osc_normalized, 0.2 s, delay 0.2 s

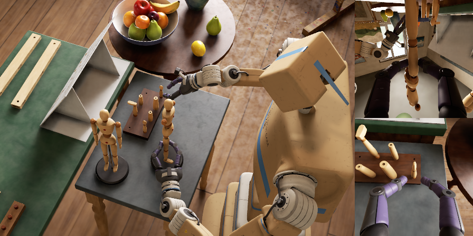R 459 -342 817, 69 -14 -71, -19 -98 0, 27, tips 0 -22 146, 0 22 146. L 424 -48 890, 25 -96 12, 97 25 -2, 14, tips 0 14 145, 0 -16 146. Base. Camera 292 918 2464, 6 -57 -82, -99 -14 3

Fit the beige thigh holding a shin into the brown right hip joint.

[0.000, 0.000, 0.000, 0.000, 0.000, 0.000, 0.57, 0.000, 0.000, 0.000, 0.000, 0.000, 0.000, 0.000, -0.002, 0.030, 0.000, 0.000, 0.000, 1.00, 0.000, 0.000, 0.000, 0.000, 0.000, 0.000, 0.000, 0.000, 0.000]
